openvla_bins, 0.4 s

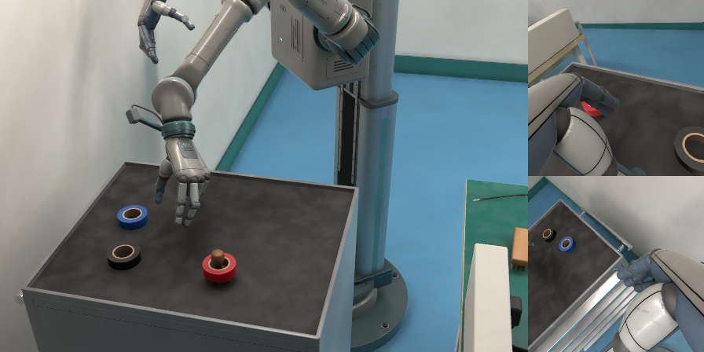R -220 -317 1644, 63 76 -15, -77 64 1, 93, tips 15 -10 122, 21 103 119, 4 105 123, -13 105 119, -28 101 98. L -179 63 1338, -29 91 31, -58 -42 69, 78, tips 15 -1 122, 24 -94 122, 6 -94 123, -8 -31 78, -18 -32 70. Camera 873, -3 -84 -55

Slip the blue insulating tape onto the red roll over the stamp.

128 128 128 128 128 128 255 128 128 128 128 128 128 128 128 128 128 128 128 128 128 128 78 114 176 127 163 155 216 128 128 128 128 128 128 128 128 128 128 128 128 128 128 128
